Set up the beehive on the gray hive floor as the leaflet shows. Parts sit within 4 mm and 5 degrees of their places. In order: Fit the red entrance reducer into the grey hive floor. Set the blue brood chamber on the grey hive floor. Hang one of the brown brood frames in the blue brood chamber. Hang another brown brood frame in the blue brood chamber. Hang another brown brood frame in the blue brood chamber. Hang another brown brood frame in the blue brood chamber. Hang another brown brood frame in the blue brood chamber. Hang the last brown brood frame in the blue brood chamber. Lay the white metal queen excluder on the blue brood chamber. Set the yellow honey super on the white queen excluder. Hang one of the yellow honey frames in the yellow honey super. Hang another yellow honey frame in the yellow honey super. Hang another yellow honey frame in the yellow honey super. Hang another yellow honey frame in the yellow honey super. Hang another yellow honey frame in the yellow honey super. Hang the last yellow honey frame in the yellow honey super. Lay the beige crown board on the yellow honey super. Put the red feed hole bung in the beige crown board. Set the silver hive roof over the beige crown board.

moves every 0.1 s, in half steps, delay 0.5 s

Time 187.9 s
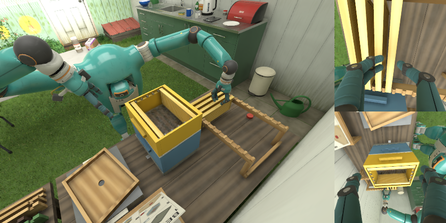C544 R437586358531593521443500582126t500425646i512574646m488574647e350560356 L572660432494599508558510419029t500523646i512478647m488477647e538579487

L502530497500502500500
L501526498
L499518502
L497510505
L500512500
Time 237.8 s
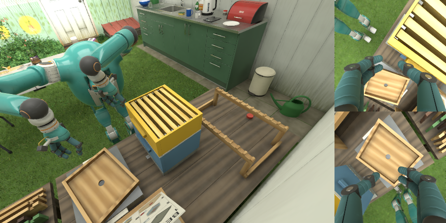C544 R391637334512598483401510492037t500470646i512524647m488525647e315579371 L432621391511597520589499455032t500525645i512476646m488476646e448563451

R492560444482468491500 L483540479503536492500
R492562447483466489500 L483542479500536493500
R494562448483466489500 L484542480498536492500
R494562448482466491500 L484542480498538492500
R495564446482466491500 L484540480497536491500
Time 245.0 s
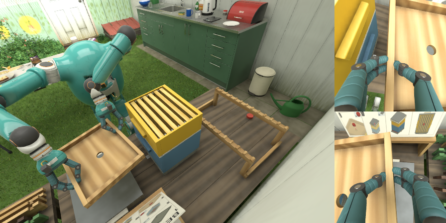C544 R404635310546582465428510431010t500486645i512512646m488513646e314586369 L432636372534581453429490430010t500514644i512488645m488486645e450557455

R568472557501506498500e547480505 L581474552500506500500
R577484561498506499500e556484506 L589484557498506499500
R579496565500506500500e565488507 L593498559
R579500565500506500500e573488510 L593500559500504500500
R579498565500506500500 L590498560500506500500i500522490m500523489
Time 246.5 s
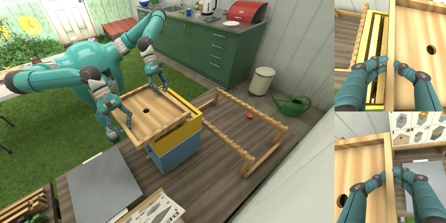C544 R453614352540582458419510442010t500486645i512512646m488513646e355572379 L489615409527581449420490441010t500514644i512487646m488486645e486555512

R514504514 L514504514499502502500
R530510530501502498500 L532510528
R545516544 L548516539499502502500
R550518548500502500500 L553518543
R541518539 L545518537500502500500
R527518528500502500500 L529518524
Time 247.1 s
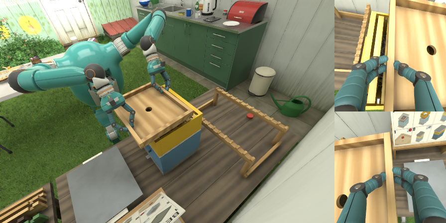C544 R455614353540582458419510443010t500486645i512512646m488513646e357572380 L491615411527582449419490442010t500514644i512487646m488486645e487556514

R514518514 L514516512
R506518506t500524488i500481491m500480491 L507518504t500478489i500517493m500518492e501500503
R502510504t500508497i500493498m500493498 L502510501t500492497i500506498m500506498
Rt500499500i500501500m500501500 Lt500501500i500499500m500499500
Rt500498500i500502500m500502500 Lt500502500i500498500m500498500
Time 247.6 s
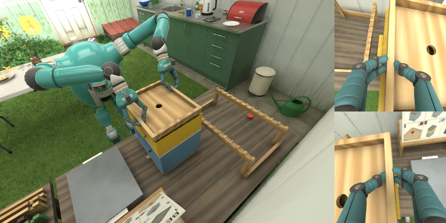C544 R466619364539582457418510444010t500486645i512512646m488513646e368574386 L503621420526582449419490443010t500514644i512487646m488486645e490563524

Rt500497500i500503500m500503500 Lt500503500i500497500m500497500
Rt500496499i500503499m500503499 Lt500504500i500497500m500497500
Rt500494500i500507499m500506499 Li500497500m500497500
Rt500496500i500506500m500504500 Li500497500
Lt500502500i500497500
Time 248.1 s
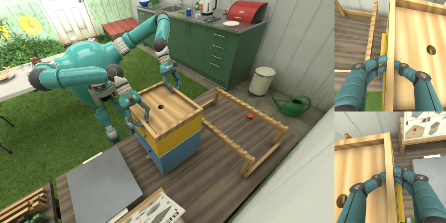C544 R467621364539582457418510444014t500484645i512514647m488516647e369575387 L504623421526582448419490443014t500516645i512485646m488484646e490563525

Lt500502500i500497500m500498500
Lt500502501m500498501
Lt500502501
hold
hold
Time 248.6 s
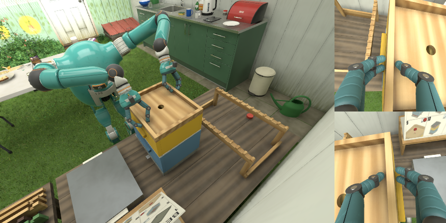C544 R467621365539582458418510444026t500478645i512521646m488521647e369575387 L504623421526582448419489443022t500520645i512481646m488480646e490563525

R500482500 L500474500
R500460500 L500450500
R500440500 L499440502
R500432500 L499446502
R500438500 L500466500
R501456498
R501478498
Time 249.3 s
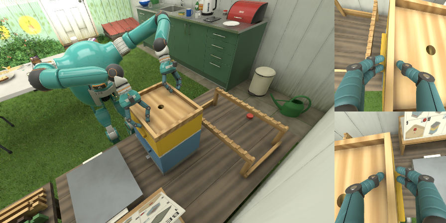C544 R467619364539582458418510444026t500478645i512521647m488521647e369573387 L504619421526582448419489443027t500522646i512479646m488478647e490562525

R500492500
hold
hold
hold
B501502500
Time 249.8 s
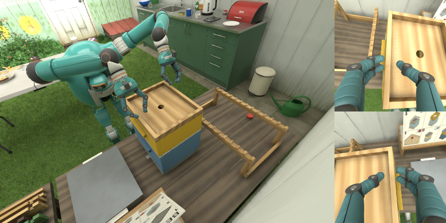C544 R467604365539582458418510444026t500478645i512521647m488521647e370568390 L504610421526582449419489443027t500522646i512479646m488478647e489560526

B503505500
B505509500
B508513500
B510516500
B511519500
B513522500
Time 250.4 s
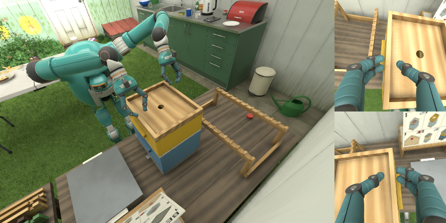C544 R467604365539582458418510444026t500478645i512521647m488521647e371568390 L504610421526582448419490443027t500522646i512479646m488478647e490560526

B515525500
B516528500
B517530500
B519532500
B521535500
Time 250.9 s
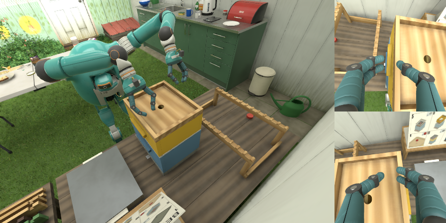C544 R478604366539582458418510444026t500478645i512521647m488521647e381568391 L515610422526582448419490443027t500522646i512479646m488478647e500560527

B521536499
B522537499
L500500500 B522538500
B523539500
B523539500
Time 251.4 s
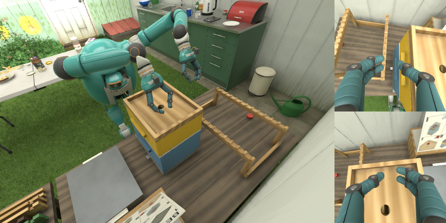C544 R497604367539582458418510444026t500478645i512521647m488521647e401568393 L534610424526582448419490443027t500522646i512479646m488478647e520560529

B523539500
B522539500
B522538500
B521536500
B521535500
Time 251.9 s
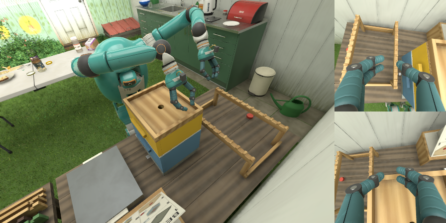C544 R521604370539582458418510444026t500478645i512521647m488521647e425568395 L559610426526582448419489443027t500522646i512479646m488478647e544560531

B520534499
B519532499
B517529500
B515526500
B513523500
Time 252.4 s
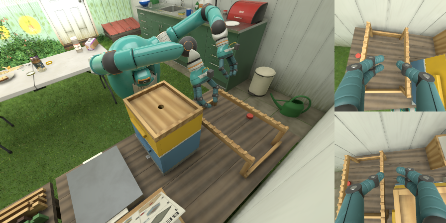C544 R544604372539582458418510444026t500478645i512521647m488521647e448568398 L582610428526582448419489443027t500522646i512479646m488478647e567560533

B512520500
B511518500
B509515500
B506511500
B504506500
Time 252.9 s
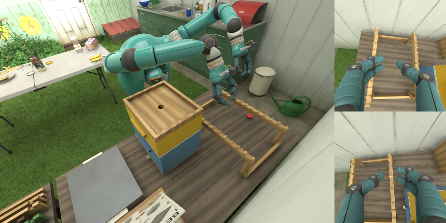C544 R562604373539582457417510444026t500478645i512521647m488521647e465568399 L599610430526582448419489443027t500522646i512479646m488478647e585560534

B502503500
hold
hold
hold
R477498487501498498500t500493500i500506500m500506500 L516520508504506501500t500506500i500494500m500495500
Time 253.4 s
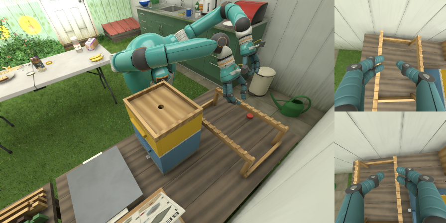C544 R570604374539582457417510444026t500478645i512521647m488521647e474568400 L608611430525582448419489443027t500522646i512479646m488478647e593560535

R451498472502496497500t500485500i500515500m500514500 L535542519509510501500t500514500i500485500m500486500
R427496458505494496500t500478500i500522500m500522500 L552562527511516502500t500514500
R411496453505492496500t500474500i500526500m500526500 L561574531512520503500
R405494448506492494500t500478500i500522500m500522500 L566580534513520502500i500496500
R405494448506492494500m500514499 L566580534515520503500
R405494448505492496500t500494500 L565582532515520503500e511524483
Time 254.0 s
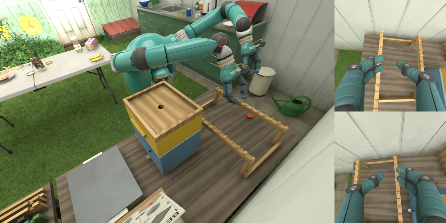C544 R567604372540582458418511444032t500475645i512524647m488524647e468568396 L610613432524583450417490445032t500525646i512476646m488476647e594562536

R406496449505492496500 L562586529516520501500e511522473
R406496449506494494500 L554592524514522500500e513530466
R405494448506494494500 L545598516514522500500e513536458
R406494447505492496500 L533602505516522498500e513540448
R405494448505492496500 L521606497517522499500e509544436
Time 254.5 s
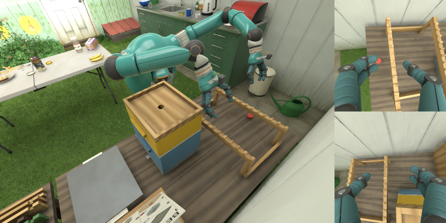C544 R543602359547581465423518439093t500444645i512554647m488554647e440569384 L626634441513589457409493459056t500537646i512464646m488464647e597570535

R405496448506492494500 L508608491516522498500
R405496448506492494500 L500608486516522498500
R405494448505492496500 L499608483514520497500
R409496449507494497500e452502514 L498606484512518496500
R426496460505494496500e464502510 L498588489508512498500
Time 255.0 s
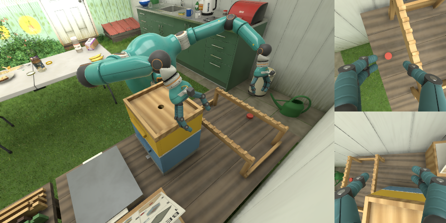C544 R518601345553580472428524434095t500443646i512555647m488555646e416573383 L638660446504595469402497478056t500537646i512464646m488464647e601580522

R445496471502496497500e477504506 L499564494
R470500484503498499500 L501536498501500498500
R490500493
hold
L500500500
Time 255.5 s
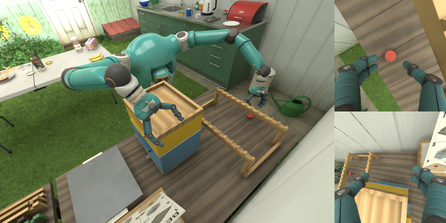C544 R493599332558579480434531431095t500443646i512555647m488555646e400576386 L638689443500598482400500497056t500537646i512464646m488464647e600597506

R500502500
hold
hold
hold
L497514501500504500500
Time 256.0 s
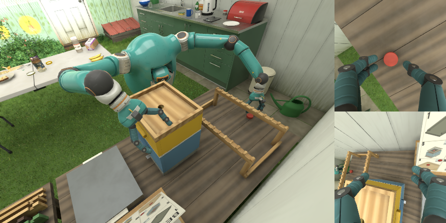C544 R488599329559578482436532431095t500443646i512555647m488555646e399576386 L638695442501598483400500497056t500537646i512464646m488464647e600600504

L496532499t500496500i500504500m500504500
R500500500 L496540499500504500500t500497500i500502500m500502500
L498538499t500493499i500505500m500505499
L500534500t500498500i500501500m500501500
L498530499t500495499i500504499m500505499
L499518502t500500501i500501500m500501500
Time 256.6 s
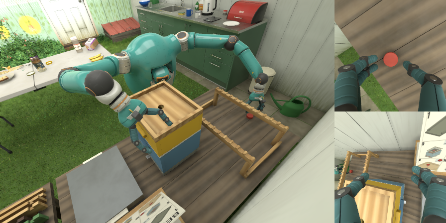C544 R488599329559578482436532431095t500443646i512555647m488555646e399576386 L638698442500598483400500499056t500537646i512464646m488464647e600603504

L500506500t500501500
hold
Lt500495500i500504501m500503501
Lt500495500i500505500m500504500
Lt500495500i500505500m500505500
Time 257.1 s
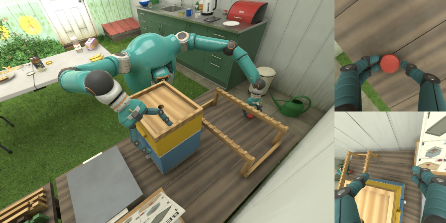C544 R488599329559578482436532431095t500443646i512555647m488555646e399576386 L637707442500599483400500500045t500531645i512469646m488469646e599609502

Li500506500m500505500
Lt500497499i500502499m500502499
Lt500492498i500504499m500504499
Lt500488497i500506498m500507498
Li500507498m500508498
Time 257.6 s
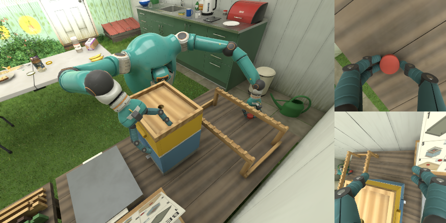C544 R488599329559578482436532431095t500443646i512555647m488555646e399576386 L638707442500598483400500500039t500528646i512473647m488472647e599609502

L500498500t500489497i500509498m500509498
L500492500
L500484500
L500476500
L500476500
L499484502
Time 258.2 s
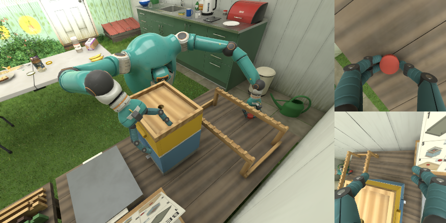C544 R488599329559578482436532431095t500443646i512555647m488555646e399576386 L638707442500598483400500500036t500526645i512474646m488473646e599609502

L499496502
hold
hold
L498474503
L496446507
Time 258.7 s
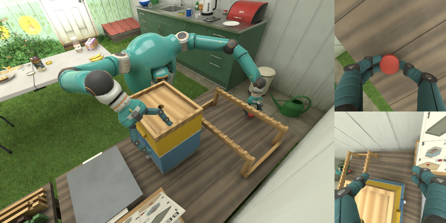C544 R488599329559578482436532431095t500443646i512555647m488555646e399576386 L638702442500598483400500500036t500526645i512474646m488473646e599605503

L492416512e509430530
L488402514e506426538
L490392515e502426540
L490390515
L489394517
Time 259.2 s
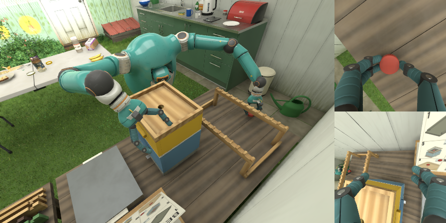C544 R488599329559578482436532431095t500443646i512555647m488555646e399576386 L637698443500598483400500500036t500526645i512474646m488473646e600601506

L489392517
L487392516
L488392514
L490392515e488458528
L490394515e488462526
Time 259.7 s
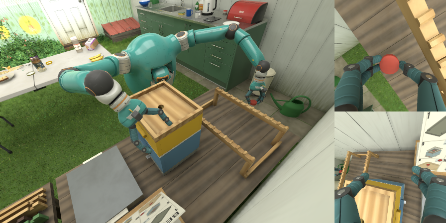C544 R488599329559578482436532431095t500443646i512555647m488555646e399577386 L635671446501598482400501500036t500526645i512474646m488473646e601582517

L488392514e487466523
L484394513e488468518
L472404506e487468513
L456418497
L438442488502502501500
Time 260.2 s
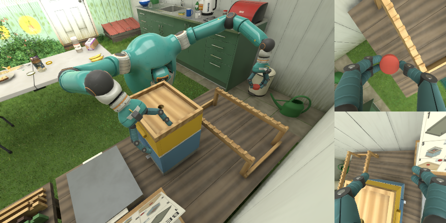C544 R488599329559578482436532431095t500443646i512555647m488555646e399577386 L632642450501598482400501500036t500526645i512474646m488473646e598570527

L430462479
L438482478
L448494480
L440500474
L423500468
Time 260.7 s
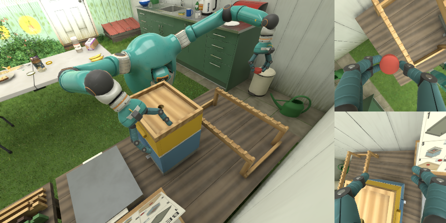C544 R488599329559578482436532431095t500443646i512555647m488555646e399577386 L624617452501598482400500500036t500526645i512474646m488473646e595563531

L409500463e488478475
L401500460e485474468
L399502461e485476458
L397500460e482476454
L399502461501500503500e478476449
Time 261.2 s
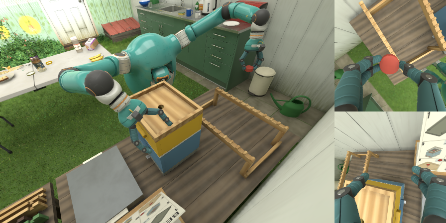C544 R488599329559578482436532431095t500443646i512555647m488555646e399577386 L606613445500598483400500500036t500526645i512474646m488473646e593560528

L399500461e473474443
L400500459
L398498458
L399502461
L399500461e454476436
